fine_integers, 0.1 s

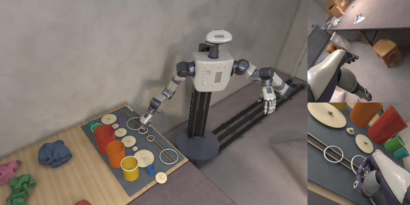R 290 -524 37, 0 0 -100, 57 -82 0, 0, tips 18 38 106, 19 52 108, 7 44 65, -10 41 58, -21 40 53. L 440 251 342, 0 0 -100, -100 0 0, 96, tips 15 12 123, 21 -106 124, 4 -106 125, -13 -107 122, -28 -104 102. Base. Camera 1499 -494 1253, -78 2 -62, 4 100 -2
29030,-52400,3656,-29952,-9447,42,0,1750,3812,10634,1908,5162,10808,679,4376,6499,-960,4096,5768,-2144,4045,5277,44049,25065,34176,22213,-22214,5,9600,1504,1200,12308,2111,-10567,12423,400,-10620,12530,-1256,-10689,12155,-2816,-10437,10222,0,0,0

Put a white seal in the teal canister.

29123,-52603,4056,-29951,-9450,43,44,1812,4239,10426,1983,4674,10485,679,4476,6300,-1060,4196,5668,-2122,4068,5196,44047,25047,34183,22217,-22217,5,9600,1502,1197,12309,2112,-10565,12424,400,-10619,12530,-1256,-10691,12154,-2816,-10436,10223,-3,0,3
